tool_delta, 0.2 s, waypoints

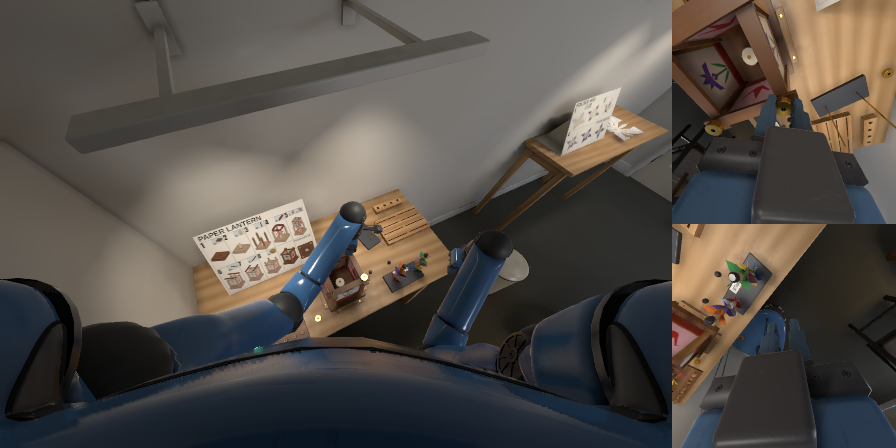R 393 708 269, 6 99 9, 98 -3 -22, 18. L 49 754 369, 0 100 0, 12 0 99, 23. Base. Camera 965, 0 84 54, 100 0 0

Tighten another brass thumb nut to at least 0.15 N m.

R500500500 L500500500500500551477 B500500500
